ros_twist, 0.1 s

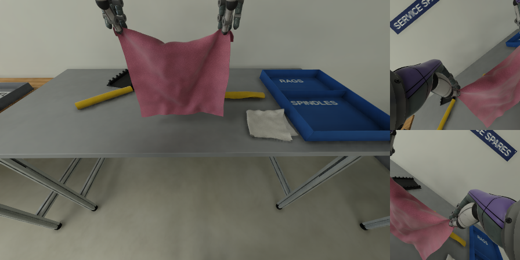R 576 -67 1183, 28 4 -96, 95 11 28, 0, tips 15 37 126, 22 50 126, 4 49 126, -13 47 122. L 578 170 1183, 27 -4 -96, -95 13 -27, 0, tips 14 -39 126, 21 -51 126, 3 -49 126, -13 -47 122. Base. Head 0 46. Camera 187 0 1242, 70 0 -72, 0 -100 0

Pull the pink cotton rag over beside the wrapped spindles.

right_twist: {linear: {x: -0.063, y: -0.029, z: -0.021}, angular: {x: 0.00, y: 0.17, z: 0.00}}
right_gripper: {position: 0.000}
right_thumb: {thumb_x: 0.000, thumb_y: 0.000, thumb_z: 0.000}
right_index: {index_x: 0.000, index_y: 0.000, index_z: 0.000}
right_middle: {middle_x: 0.000, middle_y: 0.000, middle_z: 0.000}
right_ring: {ring_x: 0.000, ring_y: 0.000, ring_z: 0.000}
left_twist: {linear: {x: -0.063, y: -0.018, z: -0.021}, angular: {x: 0.09, y: 0.17, z: 0.00}}
left_gripper: {position: 0.000}
left_thumb: {thumb_x: 0.000, thumb_y: 0.000, thumb_z: 0.000}
left_index: {index_x: 0.000, index_y: 0.000, index_z: 0.000}
left_middle: {middle_x: 0.000, middle_y: 0.000, middle_z: 0.000}
left_ring: {ring_x: 0.000, ring_y: 0.000, ring_z: 0.000}
cmd_vel: {linear: {x: 0.000, y: 0.000}, angular: {z: 0.00}}
head: {pan: 0.00, tilt: 0.00}
